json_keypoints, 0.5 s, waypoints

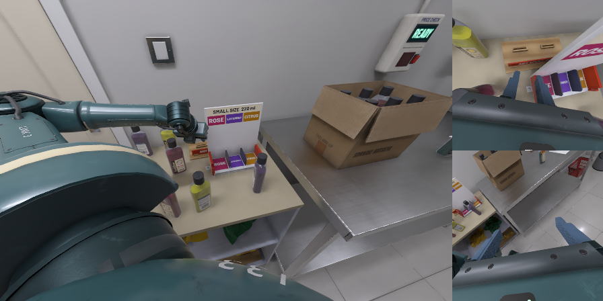R 225 -468 410, 74 34 -59, 40 -92 -3, 110. L 393 487 158, 50 35 -79, 57 -82 1, 32. Base. Head 42 39. Camera 92 58 511, 57 52 -63, 67 -74 0
{"right": {"points": [136.5, -508.6, 480.0, 199.0, -408.2, 411.9, 250.5, -527.5, 407.4]}, "left": {"points": [332.3, 444.9, 252.5, 407.7, 465.3, 157.8, 377.6, 508.1, 157.5]}, "base": [0.0, 0.0, 0.000], "head": [0.740, 0.685]}

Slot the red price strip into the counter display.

{"right": {"points": [136.9, -508.5, 479.9, 199.4, -408.1, 411.8, 250.9, -527.5, 407.3]}, "left": {"points": [350.0, 547.3, 231.9, 428.4, 538.2, 137.8, 416.2, 589.1, 137.3]}, "base": [0.1, 0.0, 0.000]}
